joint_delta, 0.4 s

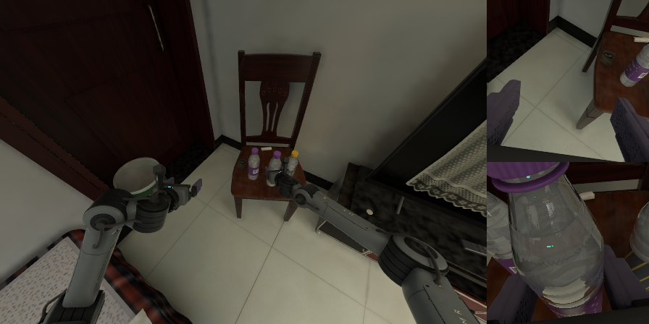R joints 59 30 -81 70 -7 -35 -97, 754 -154 614, 85 11 -52, 13 -99 0, 62. L joints 28 29 -13 122 -84 -68 -73, 565 210 778, 81 -6 -59, -7 -100 0, 94. Torso joints 154. Base. Head 0 50. Camera 237 0 1283, 64 0 -76, 0 -100 0

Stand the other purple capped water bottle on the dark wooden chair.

R487454480408543548486490 L500500500499504501496501 B500500500
